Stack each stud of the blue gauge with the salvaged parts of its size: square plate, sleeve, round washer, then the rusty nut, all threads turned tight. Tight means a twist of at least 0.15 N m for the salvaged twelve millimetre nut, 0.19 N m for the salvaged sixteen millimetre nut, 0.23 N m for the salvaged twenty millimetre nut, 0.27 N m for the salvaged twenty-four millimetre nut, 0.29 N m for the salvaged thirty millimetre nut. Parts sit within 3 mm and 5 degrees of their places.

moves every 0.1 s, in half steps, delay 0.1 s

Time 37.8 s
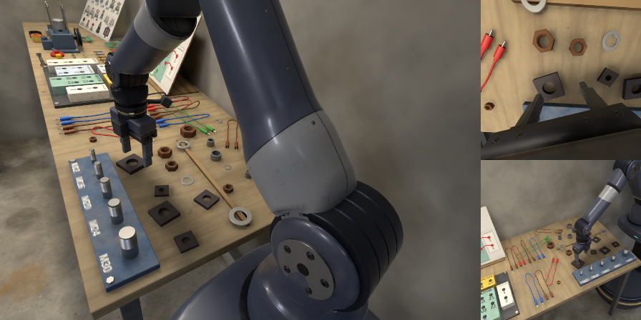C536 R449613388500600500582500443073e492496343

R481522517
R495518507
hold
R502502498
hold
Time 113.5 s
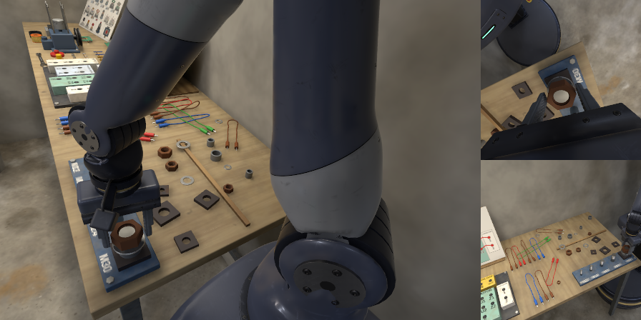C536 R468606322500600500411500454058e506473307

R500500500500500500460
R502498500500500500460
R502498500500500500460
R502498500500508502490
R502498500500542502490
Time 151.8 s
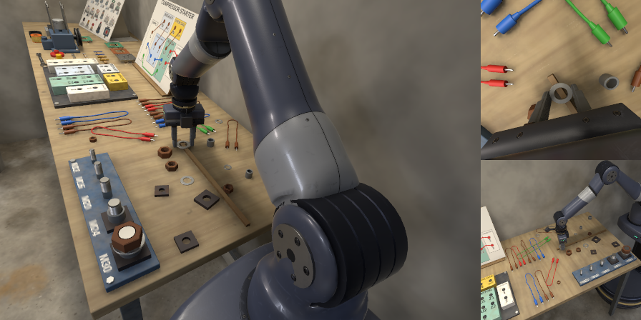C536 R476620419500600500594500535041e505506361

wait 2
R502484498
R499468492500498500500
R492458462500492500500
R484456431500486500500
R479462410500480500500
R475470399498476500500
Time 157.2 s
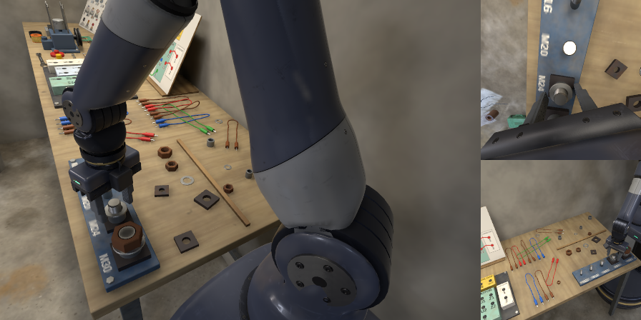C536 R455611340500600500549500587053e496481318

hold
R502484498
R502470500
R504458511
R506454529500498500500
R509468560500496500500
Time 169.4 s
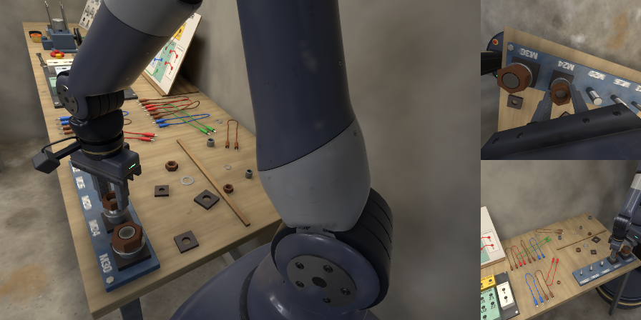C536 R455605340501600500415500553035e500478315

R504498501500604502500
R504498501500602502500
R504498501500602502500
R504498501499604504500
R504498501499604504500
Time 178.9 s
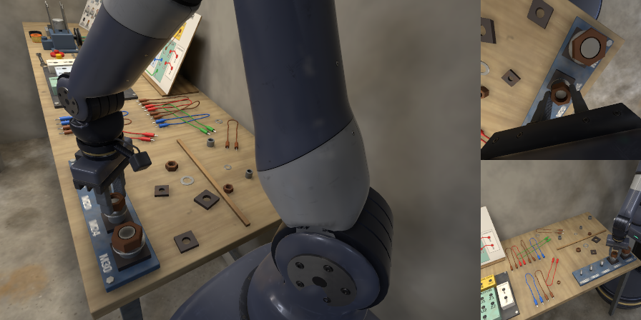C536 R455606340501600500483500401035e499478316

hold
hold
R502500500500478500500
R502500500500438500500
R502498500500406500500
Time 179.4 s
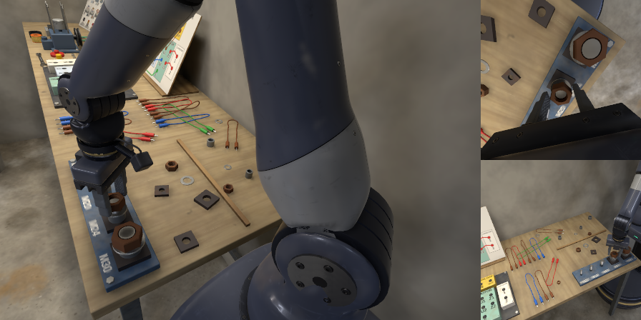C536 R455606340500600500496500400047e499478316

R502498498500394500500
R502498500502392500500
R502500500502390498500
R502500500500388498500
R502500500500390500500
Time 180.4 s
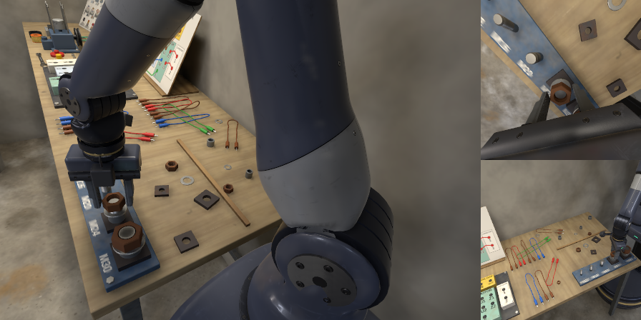C536 R456605340500600500590500543047e499478316

R502500500500390500500
R502500498500388500500
R502498500502390500500
R502498500502388500500
R502498500502390498500
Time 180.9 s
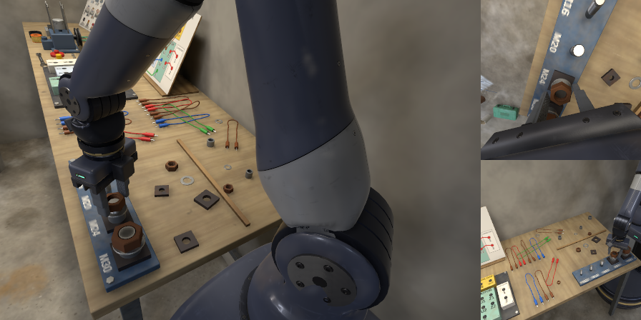C536 R456605340500600500508500600047e500478316

R502500500500392498500
R502500500500388500500
R502500500500388500500
R502498498502390500500
R500498500502390500500
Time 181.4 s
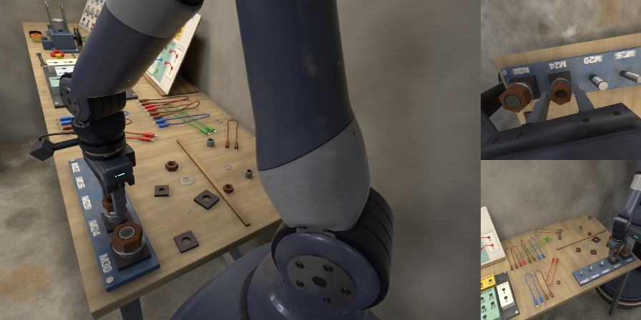C536 R456606340500600500418500557047e499478316

R502498500502388500500
R502500500500398498500
R502500500500416498500
R502500500500442500500
R502498500500474502500
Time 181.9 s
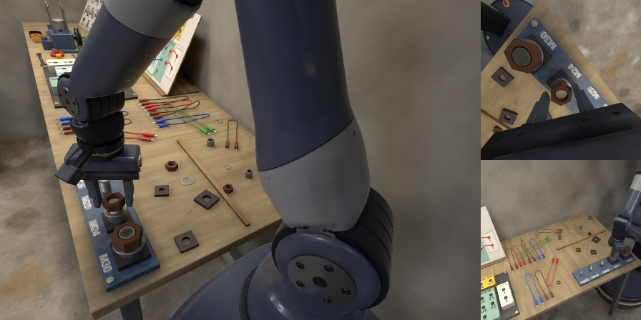C536 R456606340501600500404501471047e499478316

hold
hold
R502500500500502500460
R502500500500500500460
R502498500500500500460
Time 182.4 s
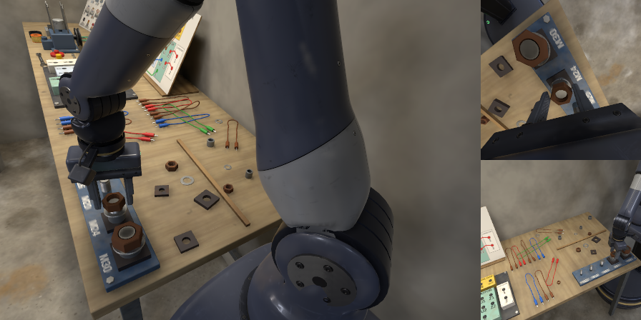C536 R456606340500600500406500465038e499478316

R502498500500500500464
hold
hold
R502498500500522500500
R502498500500562500500
R502498500500594500500
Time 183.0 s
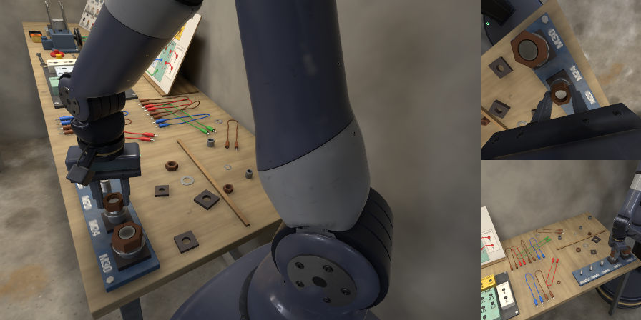C536 R455606340500600500403500477035e499478316

R502498500500606500500
R502498500500608500500
R502498500498610502500
R502498500498612502500
R502498500498612502500
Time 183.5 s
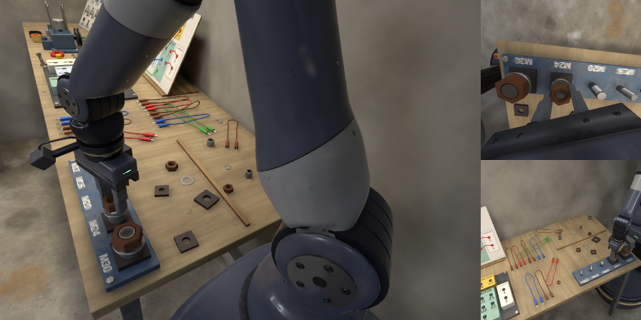C536 R455606340500600500428500569035e499478316

R502498500500612502500
R502498500500610502500
R502498500500612502500
R502498500499610504500
R502498500499612504500
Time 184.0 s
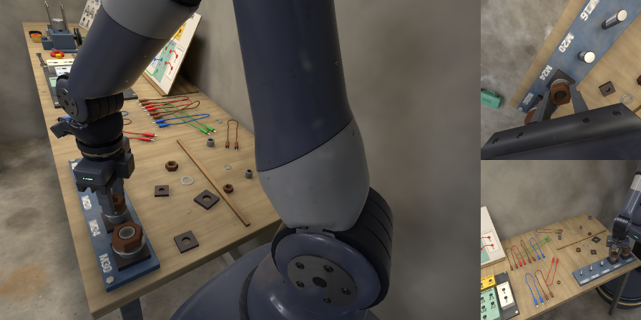C536 R455606340501600500524499597035e499479316

R502498500500612502500
R502498500500612502500
R502498500500610502500
R502498500499612504500
R502498500499612504500
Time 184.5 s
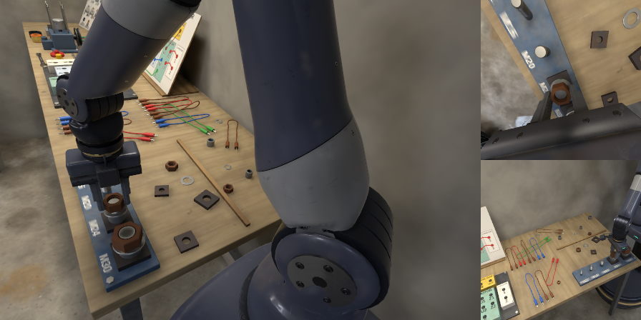C536 R455606340501600500596499528035e499479316

R502498500500612502500
R502498500500610502500
R502498500499610504500
R502498500499610504500
R502498500502610502500
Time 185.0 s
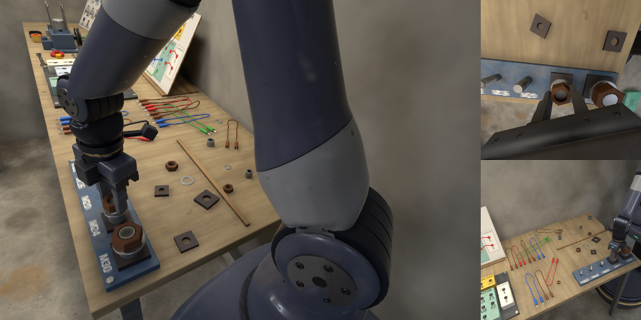C536 R455606340501600500572499431035e499479316

R502498500502612502500
R502498500502604502500
R502498500502584502500
R502498500502556502500
R502498500502526502500
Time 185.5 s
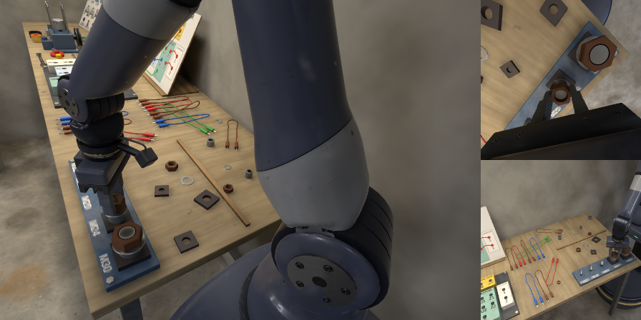C536 R455606340501600500490500401035e499479316

hold
hold
R502498500502500502512
hold
hold
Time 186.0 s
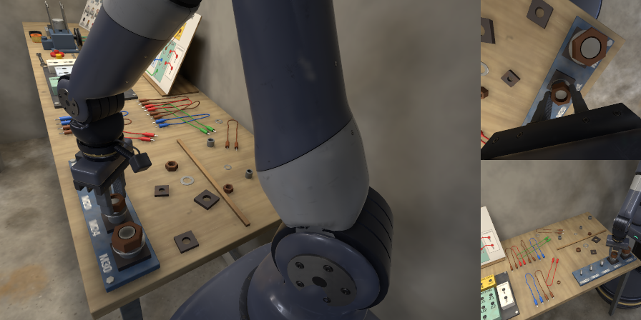C536 R455606340501600500483500401043e499479316

hold
R502500500500492500500
R502500500500458500500
R502498500500420500500
R502498500500398500500
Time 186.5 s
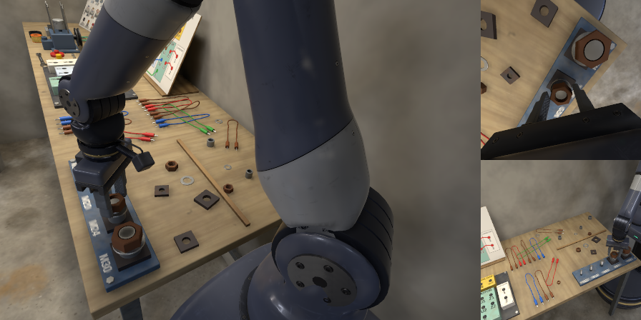C536 R456606340500600500505500400047e499479316

R502498500502394500500
R502500500502390500500
R502500498500388500500
R502498500500390498500
R502498500502390498500
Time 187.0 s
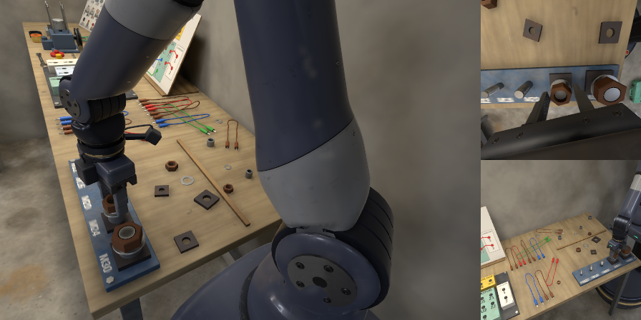C536 R456606340500600500588500452047e499479316

R502498500500390500500
R502500500500388500500
R502500500500390500500
R502500498502390500500
R502498500502388500500
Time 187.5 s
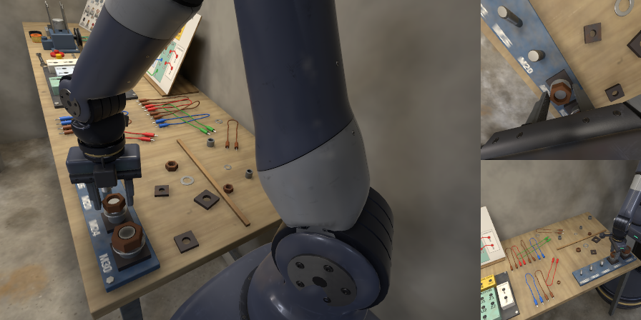C536 R456606340500600500585500552047e499478316

R500498500500390498500
R500498500500390498500
R502500500502388500500
R504500501502388500500
R502498500500390498500
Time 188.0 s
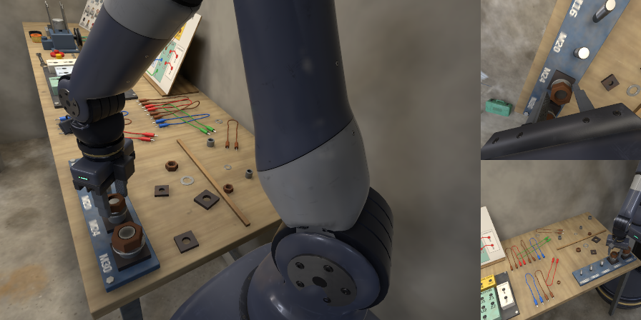C536 R456606340500600500498500600047e499478316

R500498500500390498500
R502500500500388500500
R502500500502388500500
R502498500502388500500
R502498500500390500500
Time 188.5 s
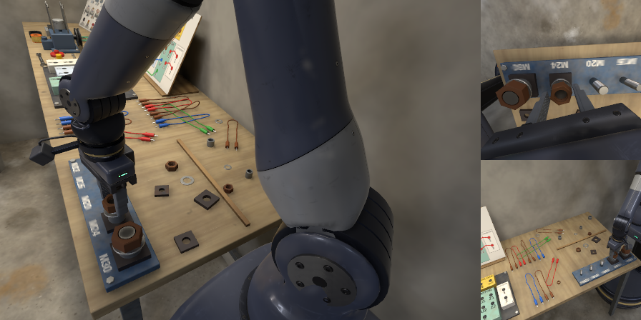C536 R455606340500600500412500548047e499478316

R502500500500394500500
R502500500502408500500
R502498498502428500500
R502498500500458500500
hold
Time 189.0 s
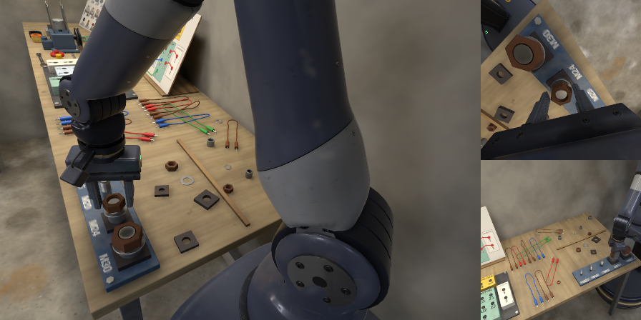C536 R456606340500600500406500467047e499478316

hold
R502498498500500500460
R502498498500500500460
R502500500500500500460
R502500500500502500464
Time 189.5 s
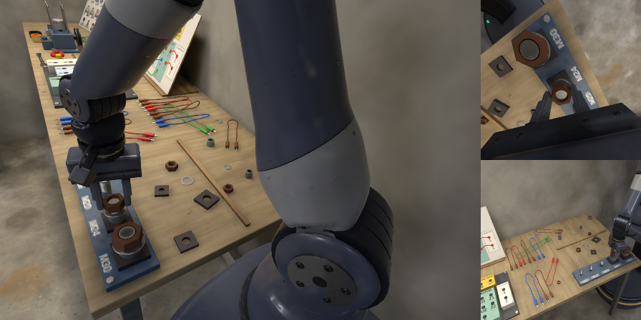C536 R455606340500600500407500465036e499478316

R502500500500508500500
R502500500500542500500
R502500500500580500500
R502500502500600500500
R502500500498608502500
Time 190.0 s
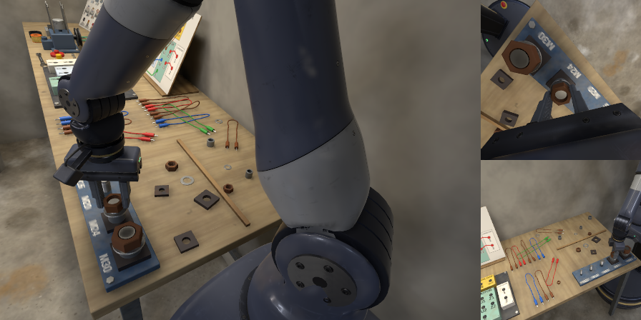C536 R455606340500600500400500505035e499479316

R504500501498610502500
R504500501498612502500
R504500501498610502500
R504500501500612502500
R504500501500612502500
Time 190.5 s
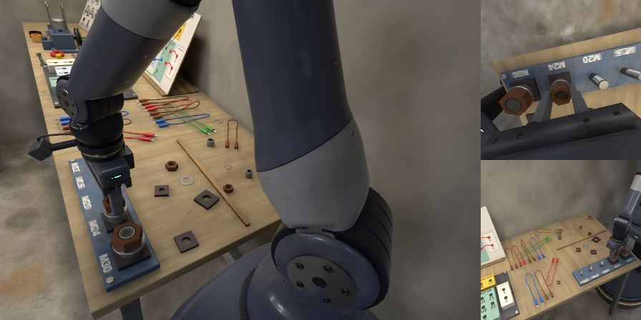C536 R455606340501600500454500589035e499479316

R504500501500610502500
R504500501500612502500
R504500501499612504500
R504500499499612504500
R504500499500610502500
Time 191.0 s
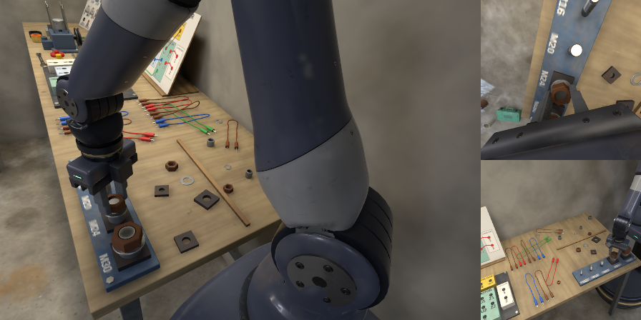C536 R455606340500600500553500585035e499479316

R504500499500610502500
R504500499500610502500
R504500499500612502500
R502500498500612502500
R502500498499610504500
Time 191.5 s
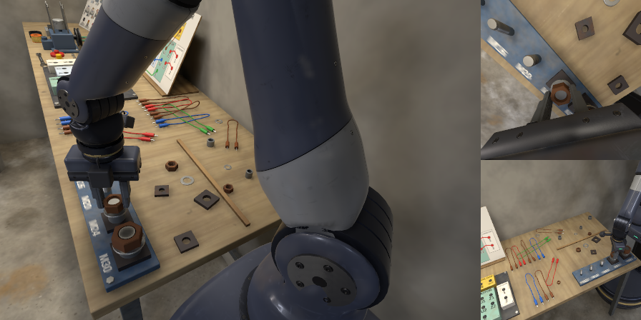C536 R455606340501600500600499497035e498479316

R502500498499612504500
R502500498499612504500
R502500498499612504500
R502500498499612504500
R502500498499606504500
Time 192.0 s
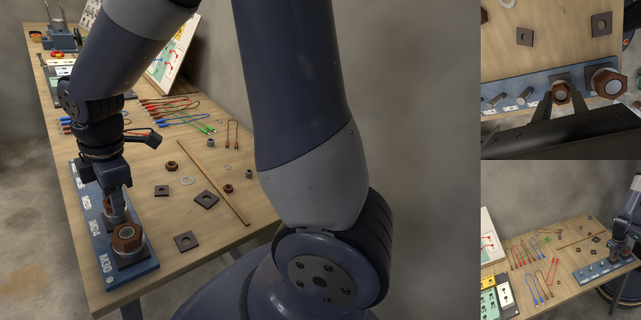C536 R456607340501600500547500412035e498479316

R502500500500594502500
R502500500500574502500
R502500500500542502500
hold
hold
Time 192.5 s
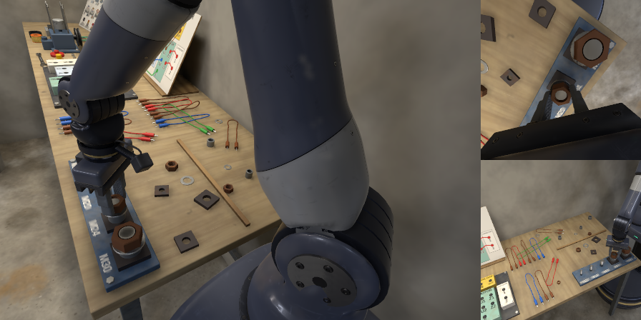C536 R456607340501600500484500401035e498479316

hold
R502500500502500502512
hold
hold
R500498500
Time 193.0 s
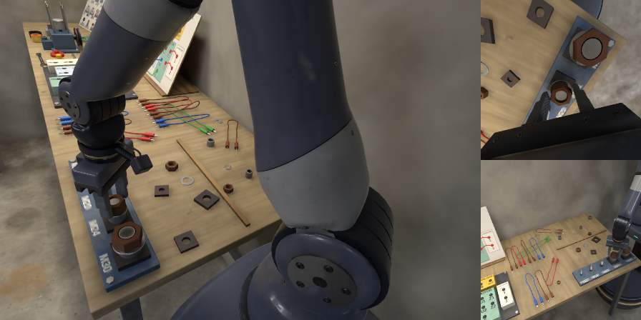C536 R456607340500600500484500401047e499479316

R500498500500478500500
R500500500500438500500
R502500500500408500500
R502500500500394500500
R502498500500392500500
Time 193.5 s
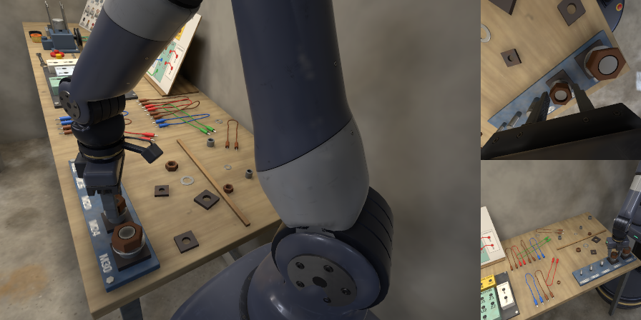C536 R456607340500600500543500410047e498479316

R502500500502390500500
R502500500502388500500
R502498500500390498500
R502498500500390498500
R502500500500388500500
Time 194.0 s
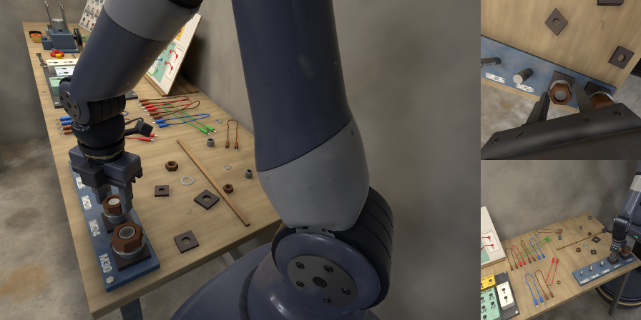C536 R456607340500600500600500492047e498479316

R502500498500388500500
R502500500502390500500
R502498500502392500500
R502498500500390498500
R502498500500390498500
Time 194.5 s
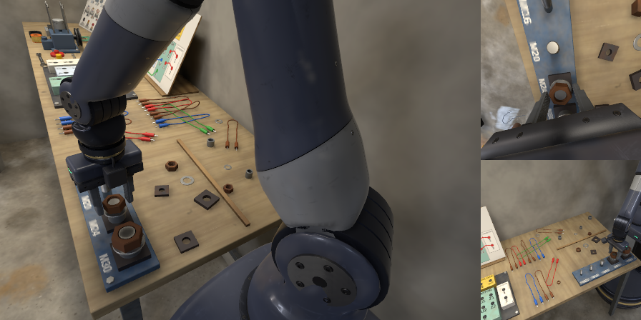C536 R456607340500600500557500582047e499479316

R500500500500390500500
R502500500502390500500
R502500500502388500500
R502498498500390500500
R502498500500390498500
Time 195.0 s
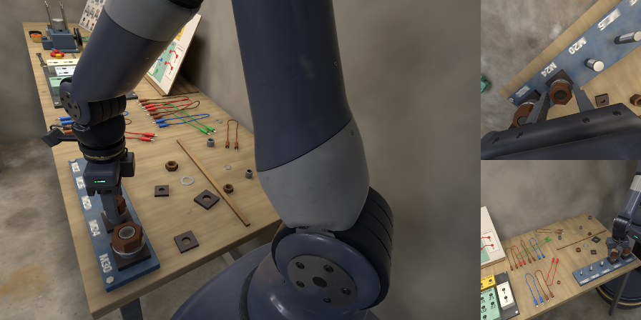C536 R456607340500600500457500590047e499479316

R502498500502390498500
R502500500502388500500
R502500500500390500500
R502498500500390500500
R500498500500398500500
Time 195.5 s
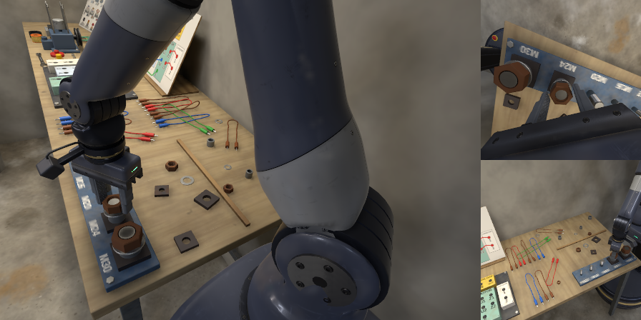C536 R456607340500600500400500508047e498479316

R502500500502416500500
R502500500502444500500
R502498500500474500500
hold
hold
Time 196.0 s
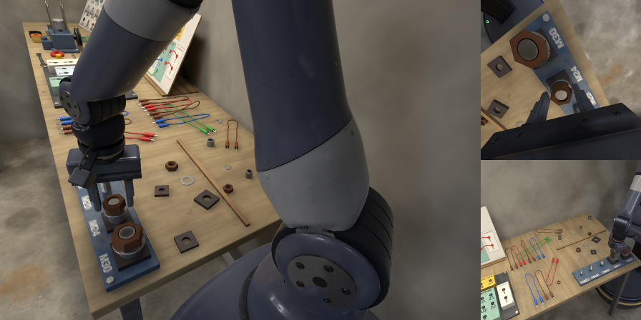C536 R456607340500600500406500465047e499479316

R502500500500500500460
R502500500500500500460
R502500500500500500460
R502498498500500500462
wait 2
R502498500500524500500
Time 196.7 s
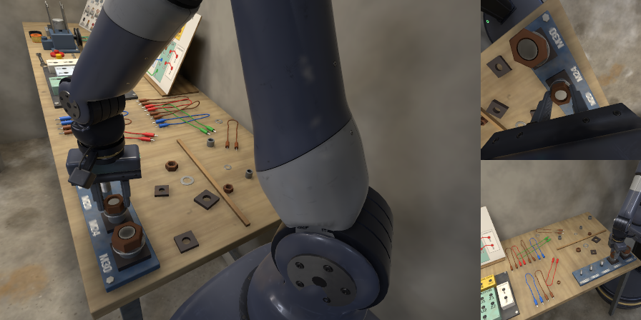C536 R455607340500600500406500465035e498479316

R502498500500564500500
R502500500500592502500
R502500500500606502500
R502500500500608502500
R502500500500608502500
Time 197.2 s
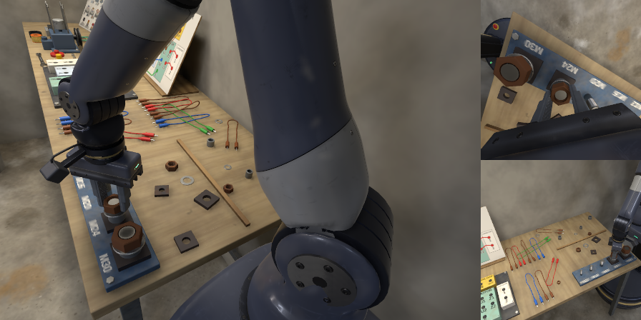C536 R455607340501600500406500535035e498479316

R502500500500612502500
R502500500500612502500
R502500500500612502500
R502500500499610504500
R502500500499610504500
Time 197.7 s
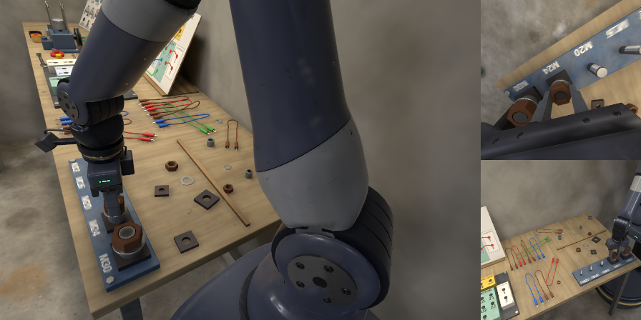C536 R455607340501600500483500599035e498479316

R502500500500612502500
R502500500500612502500
R502500500500610502500
R502500500500610502500
R502500500500610502500
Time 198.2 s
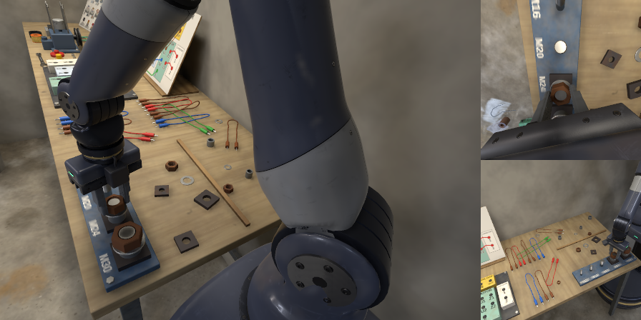C536 R455607340501600500577499563035e498479316

R502500500500608502500
R502500500500610502500
R502500500499610504500
R502500500499612504500
R502500500502612502500
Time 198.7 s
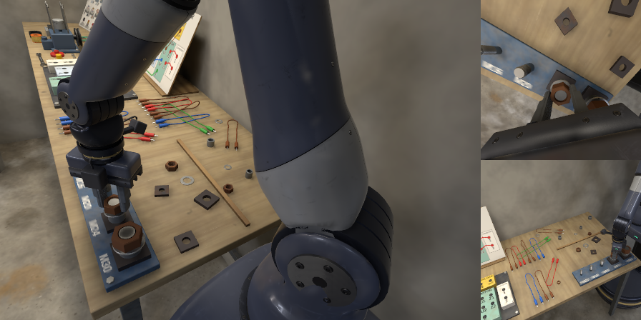C536 R455607340501600500594499466035e498479316

R502500500502612502500
R502500500501610504500
R502500500502612502500
R502500500502602502500
R502500500502584502500
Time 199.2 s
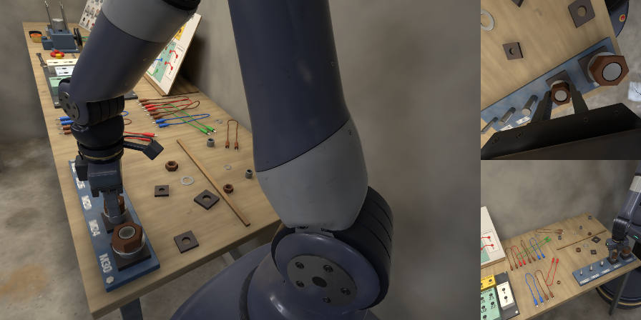C536 R455607340501600500518499402035e498479317

R502498500502556502500
R502498500502526502500
hold
hold
R502498500502498502512
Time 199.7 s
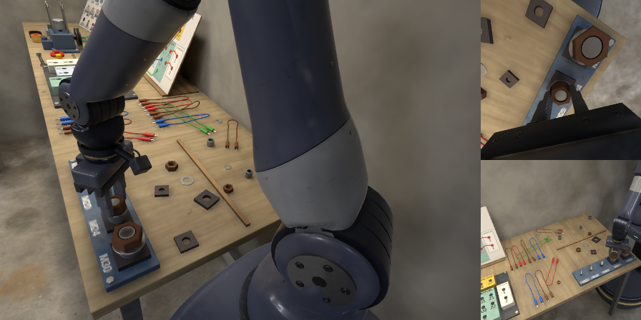C536 R455608340501600500483500401035e498479317

hold
hold
R502500500
R502500500500494500500
R502500500500458500500
